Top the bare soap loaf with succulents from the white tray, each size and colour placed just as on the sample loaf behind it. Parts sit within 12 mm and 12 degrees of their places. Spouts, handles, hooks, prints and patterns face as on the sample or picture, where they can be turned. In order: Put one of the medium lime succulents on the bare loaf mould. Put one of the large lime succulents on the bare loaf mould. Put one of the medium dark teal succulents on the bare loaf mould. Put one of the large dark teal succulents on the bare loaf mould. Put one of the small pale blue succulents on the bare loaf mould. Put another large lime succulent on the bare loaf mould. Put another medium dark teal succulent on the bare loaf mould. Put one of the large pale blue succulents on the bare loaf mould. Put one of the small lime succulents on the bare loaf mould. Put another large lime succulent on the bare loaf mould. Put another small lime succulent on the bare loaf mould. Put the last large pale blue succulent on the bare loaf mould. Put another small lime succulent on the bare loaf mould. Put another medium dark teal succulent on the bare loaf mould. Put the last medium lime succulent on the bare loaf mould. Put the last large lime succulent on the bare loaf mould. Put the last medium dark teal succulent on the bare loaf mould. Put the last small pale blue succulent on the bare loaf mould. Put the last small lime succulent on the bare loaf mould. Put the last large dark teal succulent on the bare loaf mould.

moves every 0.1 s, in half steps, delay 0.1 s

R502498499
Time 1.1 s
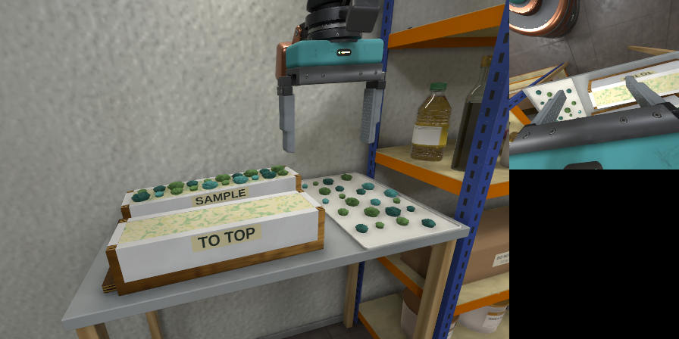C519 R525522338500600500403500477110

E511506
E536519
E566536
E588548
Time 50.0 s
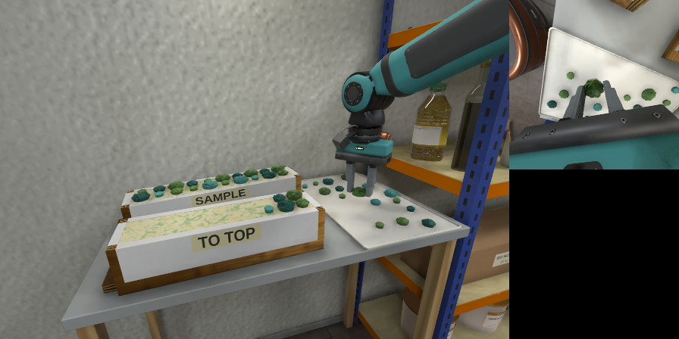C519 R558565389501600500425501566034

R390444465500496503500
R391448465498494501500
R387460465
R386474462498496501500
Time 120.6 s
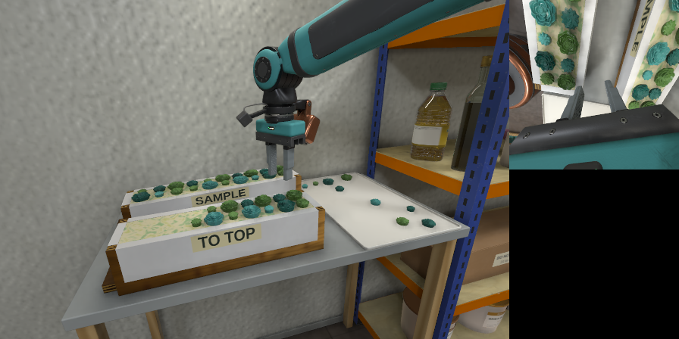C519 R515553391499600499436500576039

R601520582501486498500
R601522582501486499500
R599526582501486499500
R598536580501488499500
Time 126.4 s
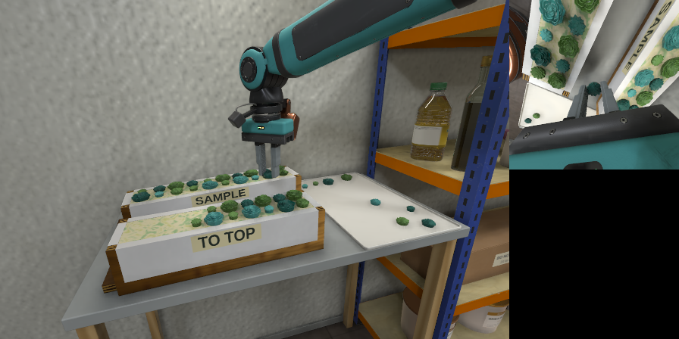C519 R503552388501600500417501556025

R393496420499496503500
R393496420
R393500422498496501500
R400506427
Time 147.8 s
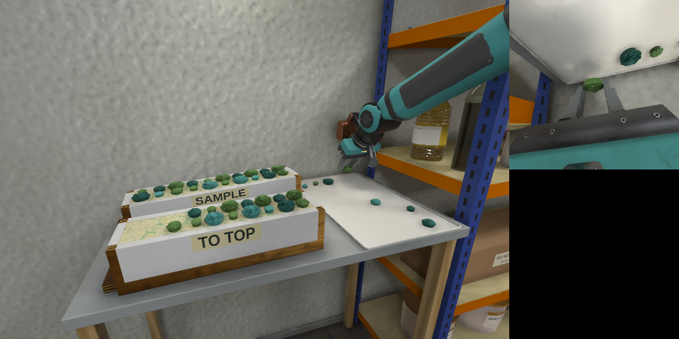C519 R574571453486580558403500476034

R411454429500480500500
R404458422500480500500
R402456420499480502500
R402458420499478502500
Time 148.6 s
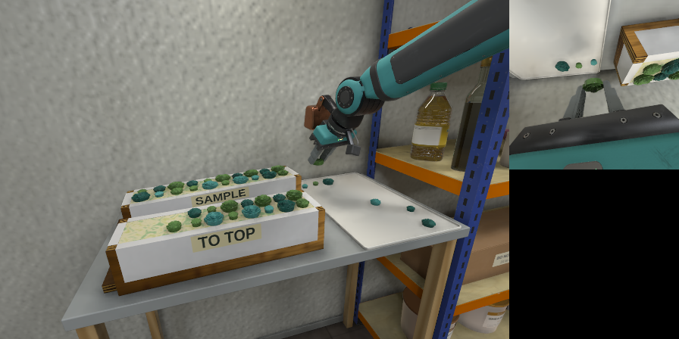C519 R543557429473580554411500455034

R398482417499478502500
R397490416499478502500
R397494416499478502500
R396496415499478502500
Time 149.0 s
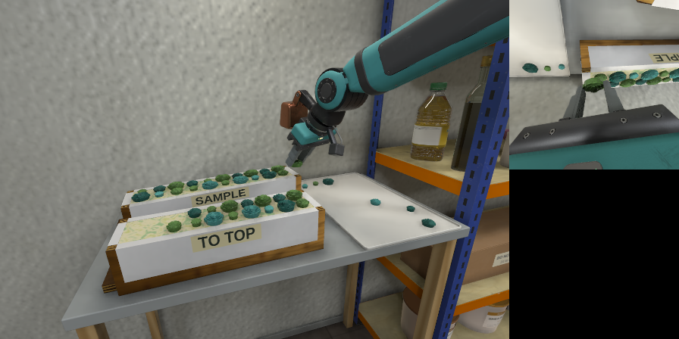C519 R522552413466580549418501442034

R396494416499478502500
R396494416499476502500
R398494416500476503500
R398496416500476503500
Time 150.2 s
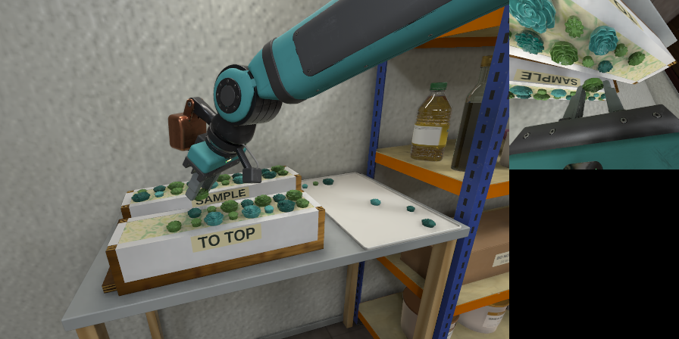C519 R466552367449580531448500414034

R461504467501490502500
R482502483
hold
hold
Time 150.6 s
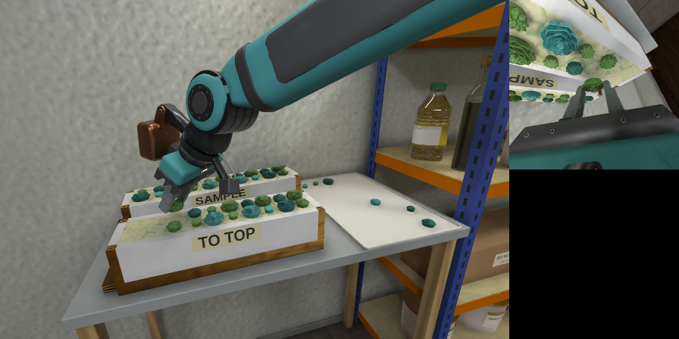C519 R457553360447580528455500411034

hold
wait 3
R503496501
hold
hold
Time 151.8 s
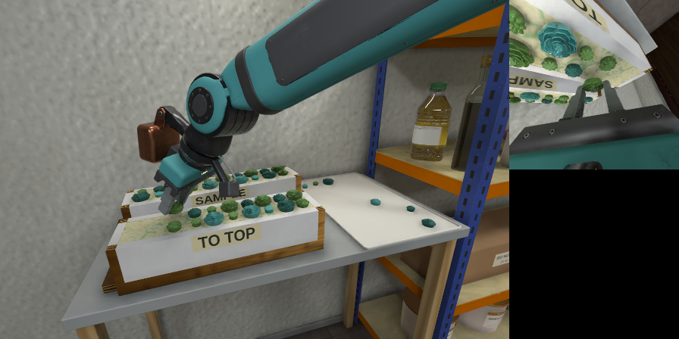C519 R457555360446580527455500411034

R501516497
R503510496500500500508
R502504499
R502500499
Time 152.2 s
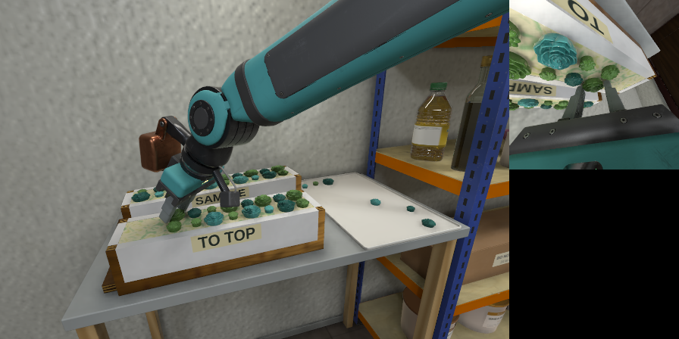C519 R457558360446580527455500411036

hold
hold
hold
R502486499
R504472500
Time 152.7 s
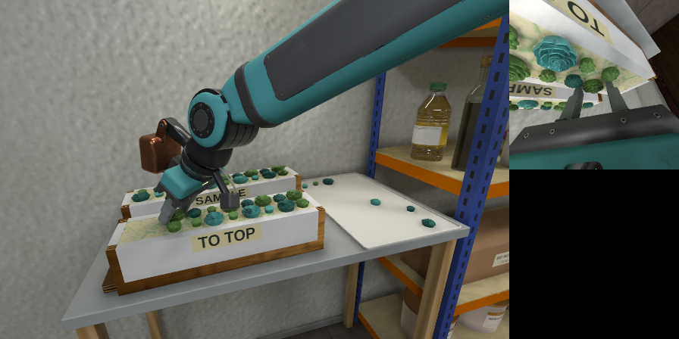C519 R457559360446580527455500411042

R509452500500502500500
R515442499499502498497
R530450502498506496500
R549466504497510495500
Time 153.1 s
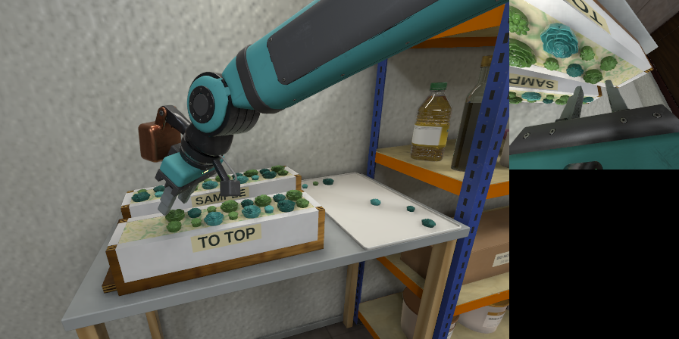C519 R458552360447580528454500411039

R579484508495518491500
R602494510494522489500
R619500513490526487500
R626504514489526486500
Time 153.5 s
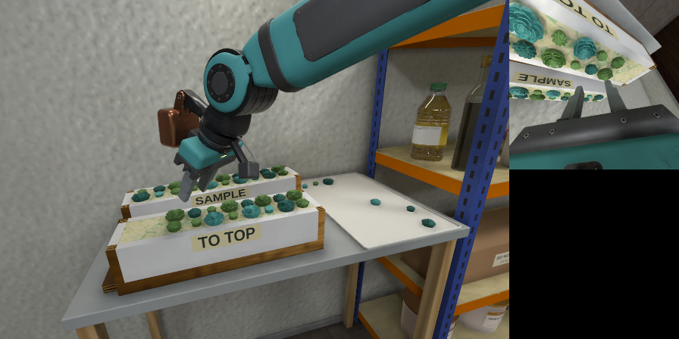C519 R470549362453583530446500416039

R630504514490528485500
R629504514489528486500
R629504515488528486500
R630504514488528487500
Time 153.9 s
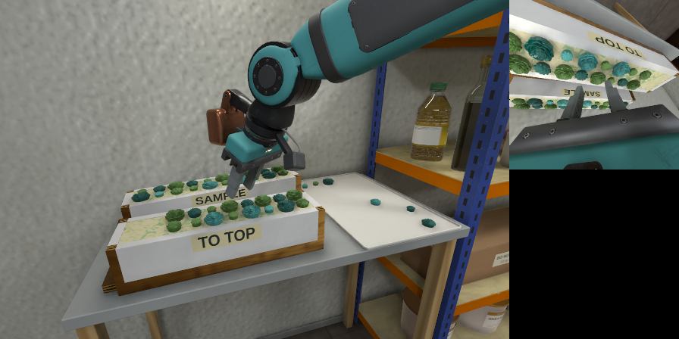C519 R493550365465589531433499426039

R630504514487528487500
R629504513487528488500
R629504515486528488500
R630506514486526489500
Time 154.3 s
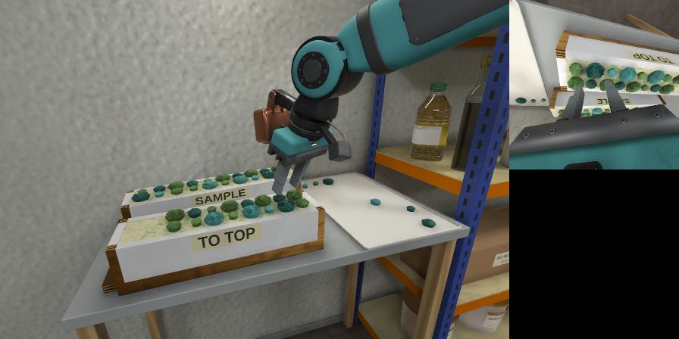C519 R513551367476593529422499437039

R629514515487526491500
R626524514487526491500
R624536515487526490500
R622542513487526491500
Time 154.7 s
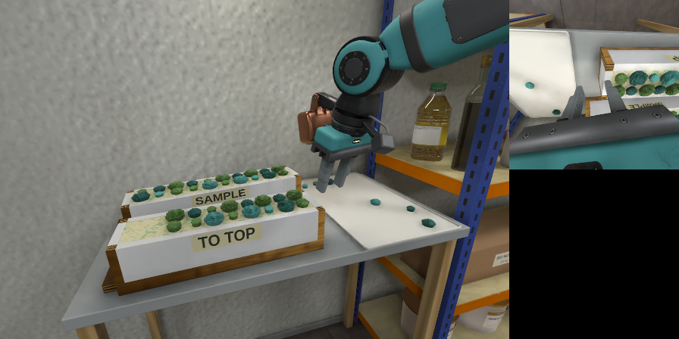C519 R539553370486596523412499453039

R623544513486526493500
R621544513485526494500
R621546514485526494500
R618548514485526493500
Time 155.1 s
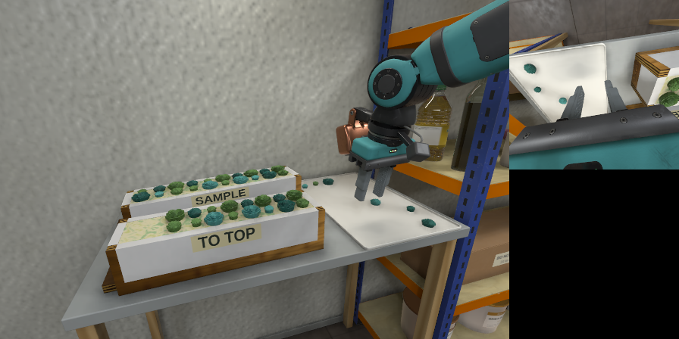C519 R560561373494599516405499468039

R619548514485526496500
R618546513484524496500
R610542512486522497500
R596538510488520496500
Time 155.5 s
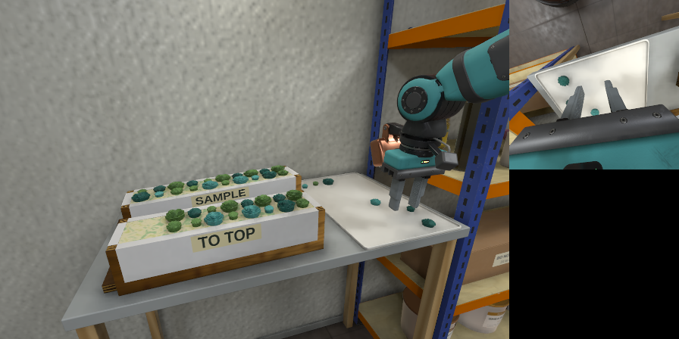C519 R579569375498600508402499482039

R570528507490516497500
R546516504494510497500
R524508502
hold
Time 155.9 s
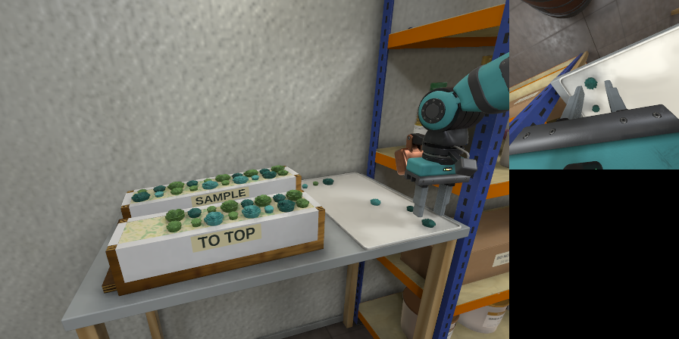C519 R596576377500600500400500494039

hold
hold
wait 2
R498498500
hold
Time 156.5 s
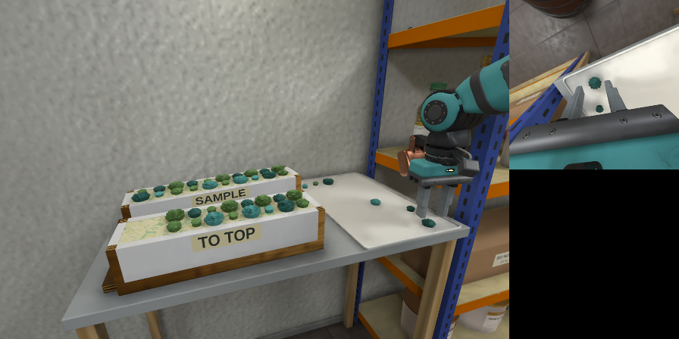C519 R597577377500600500400500495039

hold
R500498498
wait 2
R500508498
R500518498
R500524498
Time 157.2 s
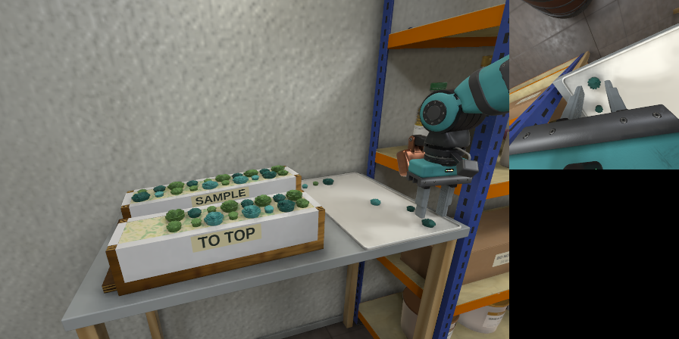C519 R597577377500600500400500495039

R500522498500500500497
R500516498500500500496
R500512498500500500497
hold
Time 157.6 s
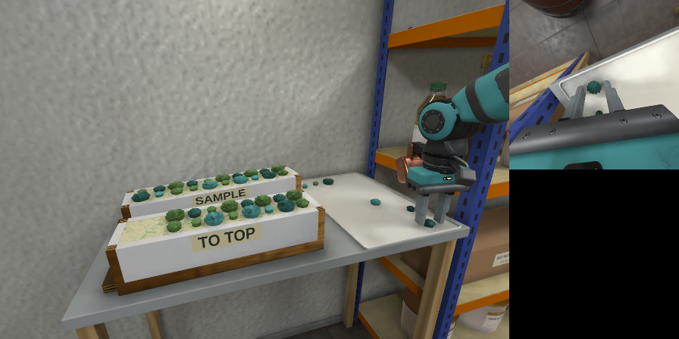C519 R597581377500600500400500495035

R500500498500500500497
hold
R500498500500500500497
hold
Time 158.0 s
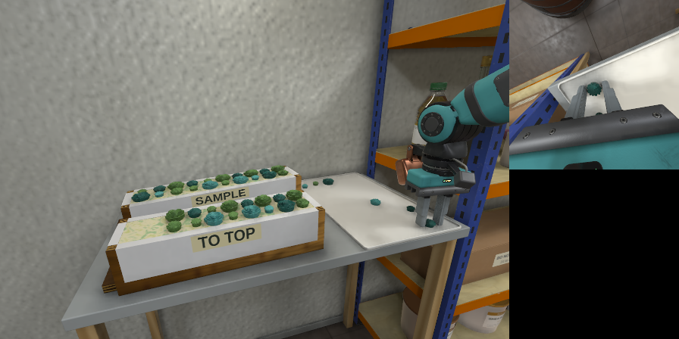C519 R597582377500600500400500495030

R502498500500500500497
R502498498
hold
hold
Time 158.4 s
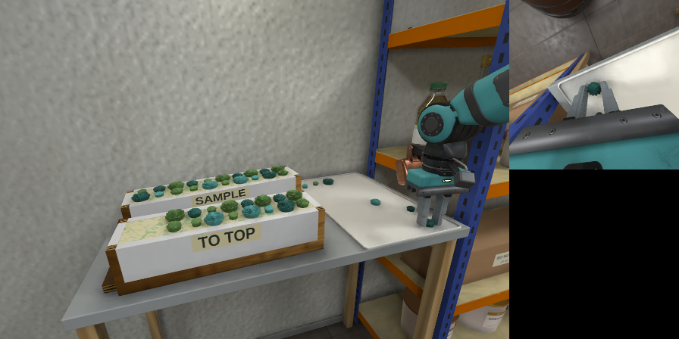C519 R597582377500600500400500495025

hold
R500486498
R498472498
R494450498500502500500
R486438497500504500500
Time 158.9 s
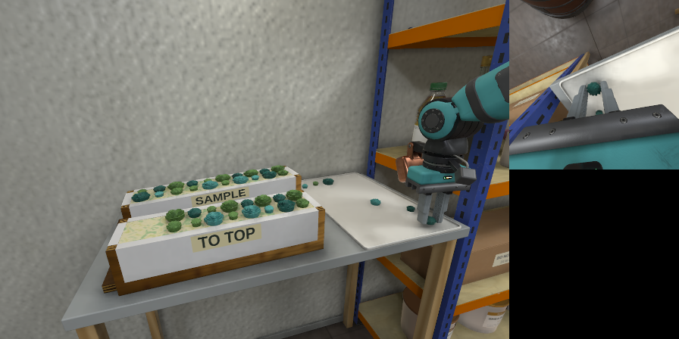C519 R597580377500600500400500495025

R466438494500508500500
R442448492500512500500
R412456487500518500500
R392460483500524500500
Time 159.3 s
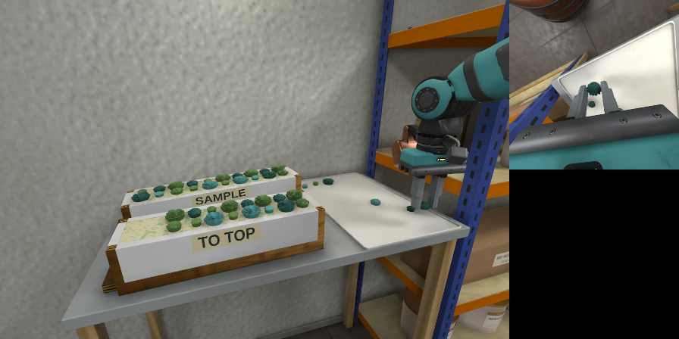C519 R589569376500600500400500500025

R380460482500526502500
R377460481500528502500
R377460481500528502500
R376460482500528502500
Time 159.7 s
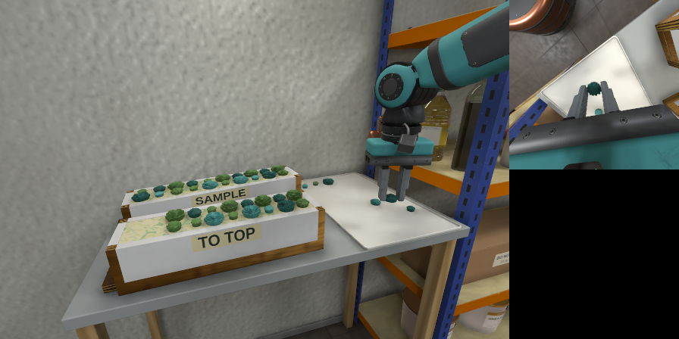C519 R568562373500600500401500517025

R376460481498528500500
R376462482498528500500
R374466482501528502500
R373470481501528502500
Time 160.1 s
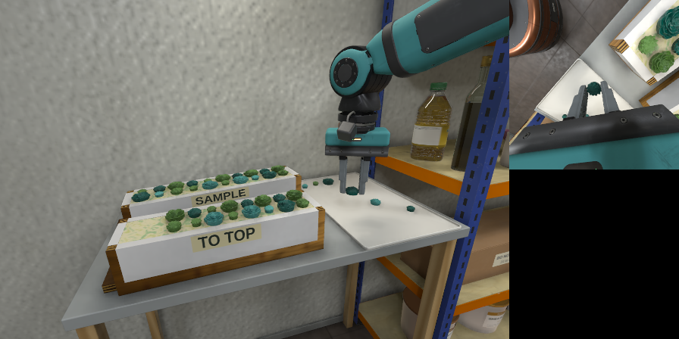C519 R545556370501600500406501534025

R372480481501528502500
R374490481498528501500
R372496481499528503500
R373498481499528503500
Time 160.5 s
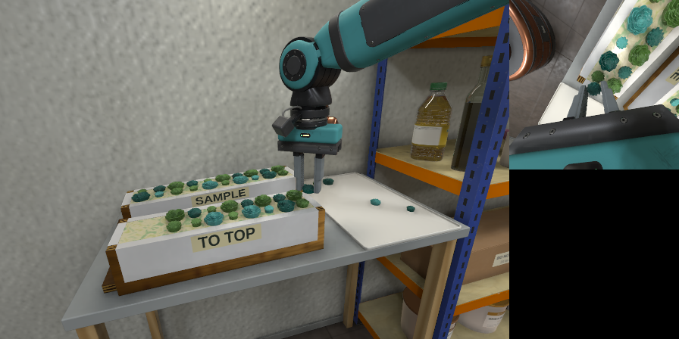C519 R522553367501600500413501550025

R371498480501528502500
R372498482500528500500
R371498481498528501500
R374498481500528503500
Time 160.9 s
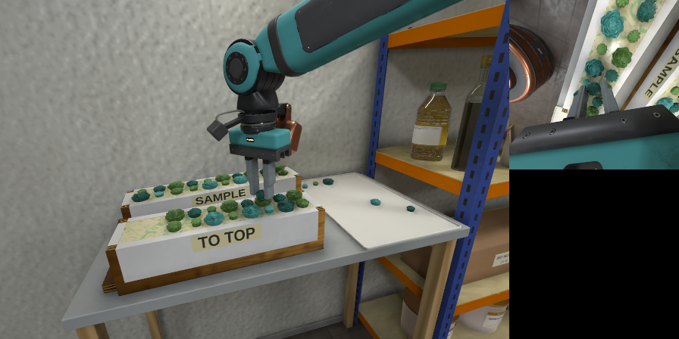C519 R498553364501600500424501565025

R374496481500528503500
R373496481501528501500
R372498481499528501500
R374500481499528502500
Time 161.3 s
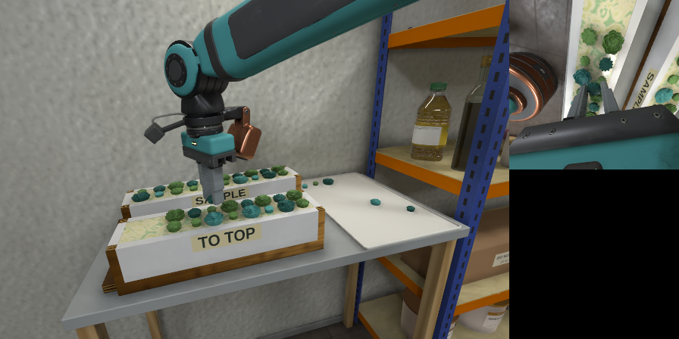C519 R474553361501600500437500577025

R385504481499526502500
R400506483500524500500
R427506488500518500500
R453504493
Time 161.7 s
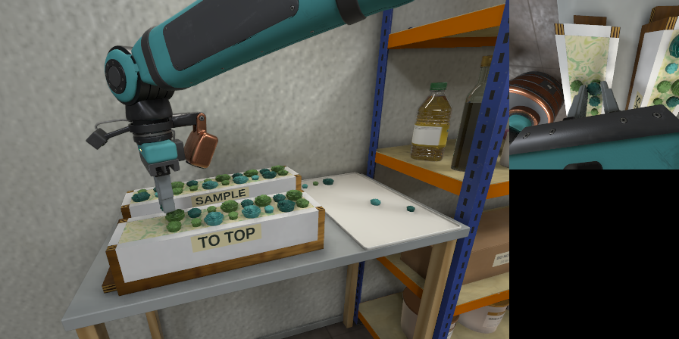C519 R454554358501600500450501587025

R479500497501504503500
R493498496
hold
hold
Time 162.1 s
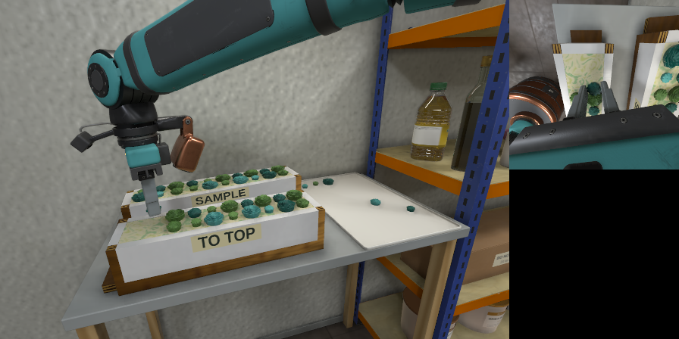C519 R449554357500600500453500588025

hold
hold
hold
R503496499
R504494500
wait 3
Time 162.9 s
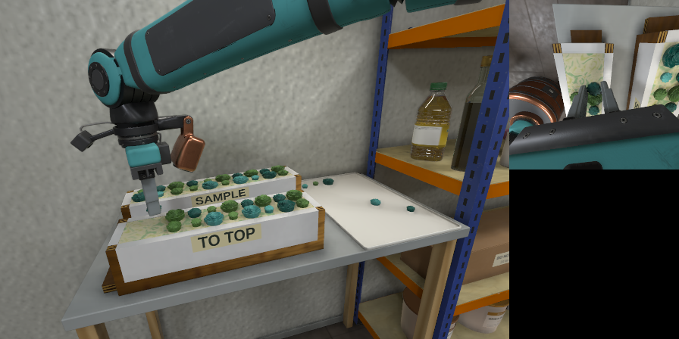C519 R449554357500600500453500588025

R501508498
R503518499
R504524497
R504522497
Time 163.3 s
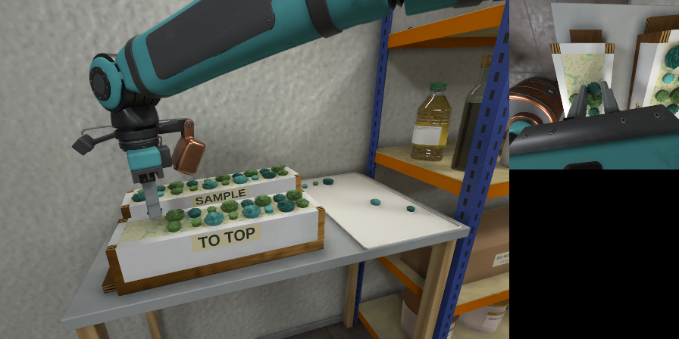C519 R449557357500600500453500588025

R501516498
R501510498500500500507
R503504499
hold
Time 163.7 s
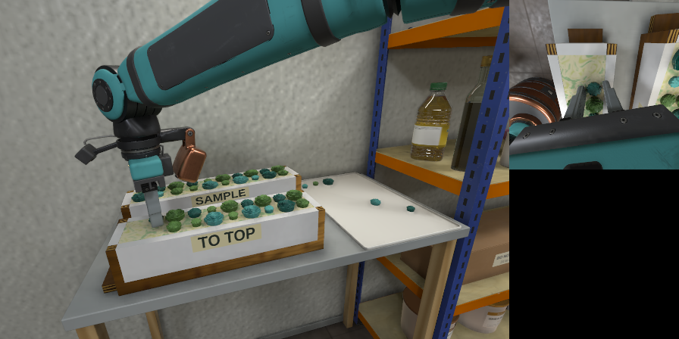C519 R449560357500600500453500588032

hold
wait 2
R501486498
R503472499
R505452503
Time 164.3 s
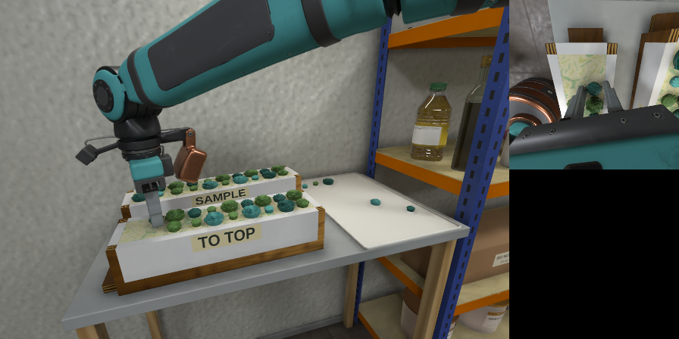C519 R449560357500600500453500588032

R511442508500502500500
R525448520
R542466536500502500500
R565484557500504500500
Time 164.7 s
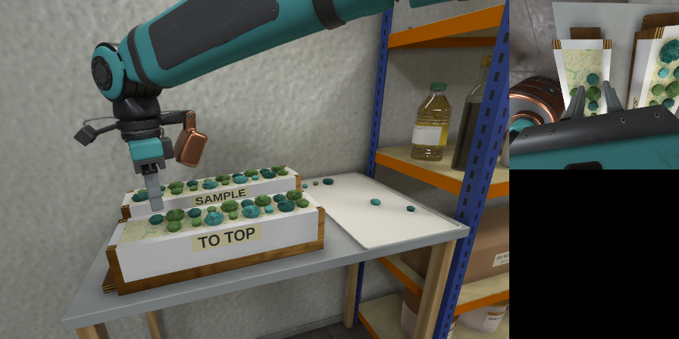C519 R451551359500600500453500588032

R581494574
R592498584500506500500
R597498587500506500500
R599498588502506501500
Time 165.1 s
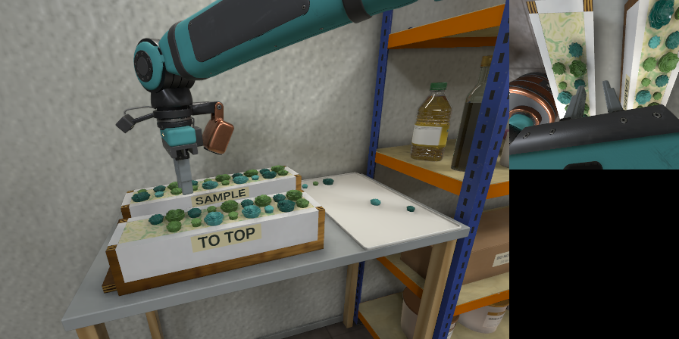C519 R464550371500600500455500589032

R600498588502506501500
R598498588
R598498589500506500500
R598500588501506498500
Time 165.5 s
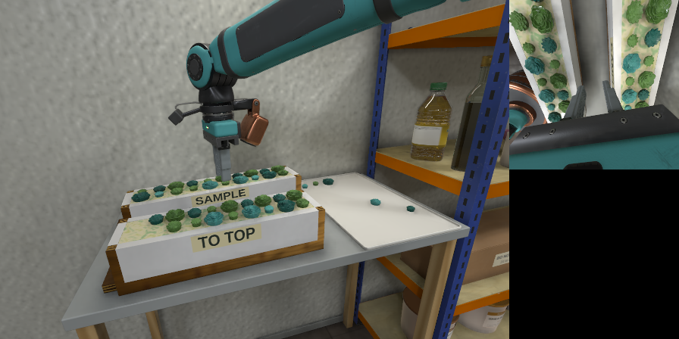C519 R482550387499600500459500591032

R599500588501506498500
R597500588501506498500
R597500589500506500500
R597500590502506501500
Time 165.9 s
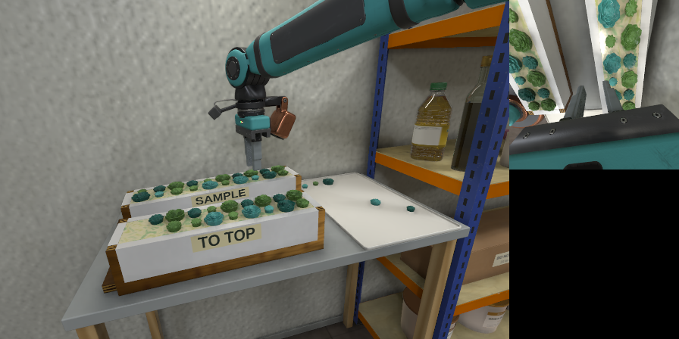C519 R499550404500600499462500593032

R598500589502506501500
R596500584
R591504581501504498500
R579516570501504498500
